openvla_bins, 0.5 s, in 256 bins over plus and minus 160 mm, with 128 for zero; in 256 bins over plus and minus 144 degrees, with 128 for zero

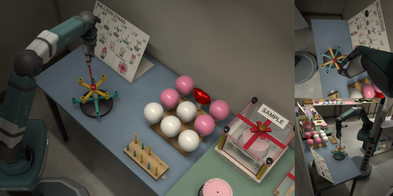R -273 -164 1657, -6 95 30, 7 -30 95, 2, tips 13 34 124, 16 57 125, 6 44 64. Base. Camera 1597, 1 -58 -82

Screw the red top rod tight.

130 129 127 128 160 173 0 129 128 127 128 128 128 128 129 128 128 128 128
